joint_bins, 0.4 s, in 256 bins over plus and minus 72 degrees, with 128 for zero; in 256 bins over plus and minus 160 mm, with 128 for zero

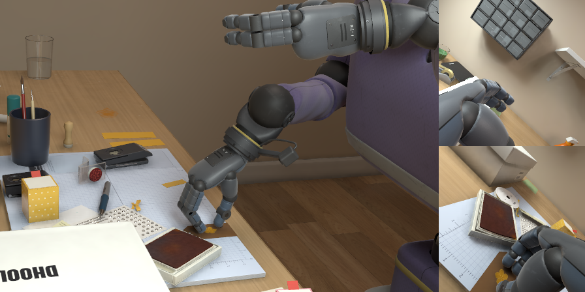R joints 13 13 -38 101 -7 -70 38, 441 -104 775, -1 -1 -100, 100 7 -1, 18, tips 17 23 105, 26 57 106, 7 57 106. L joints 22 14 -37 137 -6 -69 115, 459 41 1120, 50 -85 -18, -84 -52 13, 83, tips 17 11 104, 26 -92 107, 7 -92 107. Torso joints 384. Camera 828 827 1282, -36 -86 -35, -93 35 10

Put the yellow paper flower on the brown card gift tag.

128 128 128 129 128 127 128 59 128 128 128 128 128 128 128 128 128 128 128 128 128 128 128 128 255 128 128 128 128 128 128 128 128 128 128
